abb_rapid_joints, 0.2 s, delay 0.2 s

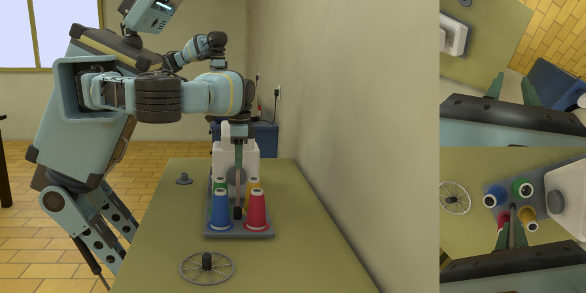R joints 119 56 -94 115 -90 87 -118, 458 -261 194, 0 0 -100, 5 100 0, 11. L joints 129 76 -77 115 -76 111 -126, 395 401 347, 0 0 -100, -22 98 0, 38. Torso joints 415. Base. Camera 395 -1240 517, 1 96 -27, 100 -1 0
T_ROB_R: MoveAbsJ [118.6,55.6,-94.3,114.7,-89.6,87.4,-118.3], vmax, fine, tool0;
T_ROB_R: g_MoveTo 10.9;
T_ROB_L: MoveAbsJ [128.6,76.2,-77.4,115.0,-75.8,111.3,-125.6], vmax, fine, tool0;
T_ROB_L: g_MoveTo 37.7;
Set_torso [414.9];
Set_base [0.0,0.0,0.0];

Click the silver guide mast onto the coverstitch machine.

T_ROB_R: MoveAbsJ [116.9,55.5,-94.9,114.3,-91.1,86.0,-118.6], vmax, fine, tool0;
T_ROB_R: g_MoveTo 0.4;
T_ROB_L: MoveAbsJ [128.6,75.9,-77.4,114.7,-75.9,111.4,-125.6], vmax, fine, tool0;
